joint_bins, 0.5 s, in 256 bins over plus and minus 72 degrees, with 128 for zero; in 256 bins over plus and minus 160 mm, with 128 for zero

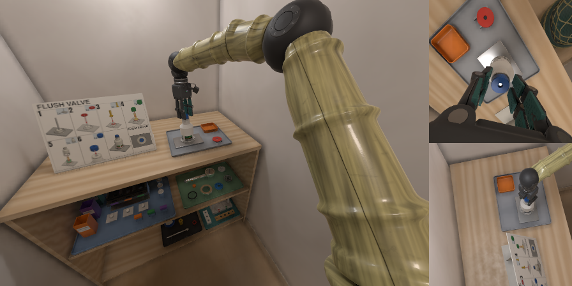R joints 133 -1 41 64 151 79 163, 855 89 173, 0 -1 -100, -81 58 -1, 43. Torso joints 402. Base. Camera 139 -8 451, 84 -7 -54, -8 -100 0

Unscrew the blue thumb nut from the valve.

128 128 128 128 128 128 129 61 128 128 128 128
